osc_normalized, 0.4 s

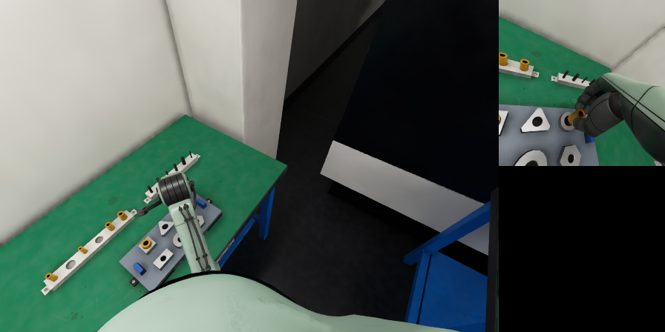R 588 30 110, 0 0 -100, 100 2 0, 17, tips 19 38 148, 31 72 150, 8 75 149, -13 52 67. Base. Camera 100 -31 819, 58 -26 -77, -41 -91 0

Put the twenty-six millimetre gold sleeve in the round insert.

[-0.009, 0.007, -0.040, -0.004, -0.013, 0.000, 0.97, 0.000, 0.000, 0.000, 0.000, 0.000, 0.000, 0.000, 0.000, 0.000, 0.000, 0.000, 0.000, 0.000, 0.000, 0.000]
